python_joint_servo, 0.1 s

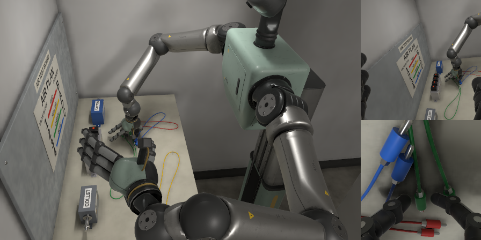R joints 71 38 -109 85 -70 -28 130, 501 -331 901, 6 -33 -94, 98 18 1, 24, tips 0 -21 145, 23 103 129, 0 20 147, -23 102 130. L joints 27 79 2 93 -59 62 130, 511 359 1484, 28 -96 -10, -91 -23 -34, 126, tips 0 76 145, 23 -74 147, 0 -74 147, -23 -74 147. Torso joints 938. Base. Camera 472 839 1939, -15 -76 -63, -99 15 5
right.servo_j([1.237, 0.665, -1.900, 1.485, -1.227, -0.489, 2.273])
right.gripper.move(0.024)
right.move_thumb(0.000, -0.021, 0.145)
right.move_index(0.023, 0.103, 0.129)
right.move_middle(0.000, 0.020, 0.147)
right.move_ring(-0.023, 0.102, 0.130)
left.servo_j([0.476, 1.381, 0.040, 1.625, -1.038, 1.089, 2.271])
left.gripper.move(0.126)
left.move_thumb(0.000, 0.076, 0.145)
left.move_index(0.023, -0.074, 0.147)
left.move_middle(0.000, -0.074, 0.147)
left.move_ring(-0.023, -0.074, 0.147)
torso.move(0.938)
base.move(0.000, 0.000, 0.000)

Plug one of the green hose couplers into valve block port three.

right.servo_j([1.237, 0.664, -1.899, 1.486, -1.230, -0.489, 2.276])
right.move_ring(-0.023, 0.103, 0.129)
